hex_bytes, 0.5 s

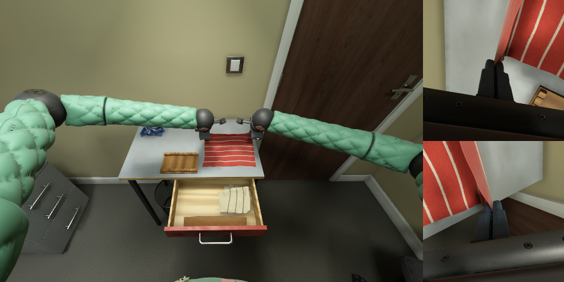R 208 624 653, 0 85 52, 0 -52 85, 2. L -32 625 653, 0 86 52, 0 52 -86, 2. Base. Head 0 46. Camera 1516, 0 72 69, 100 0 0

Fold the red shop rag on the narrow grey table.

7FE5E57B266F805806FDF7FCA237A9991801803FFF800800800800800
